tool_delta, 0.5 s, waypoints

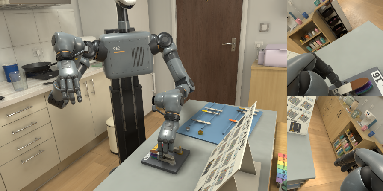R -283 272 807, 0 100 0, 28 0 -96, 96, tips 17 -13 122, 29 106 123, 6 107 125, -18 107 121. L 46 541 774, -5 100 -2, 31 4 95, 3, tips 17 -33 124, 25 -60 126, 6 -44 69, -13 -41 61. Base. Camera 596, -3 34 94, 100 7 0

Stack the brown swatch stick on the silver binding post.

R500500500t500500500 L500502502500500500497t502494499i499507498m500500500r500500500 B500500500
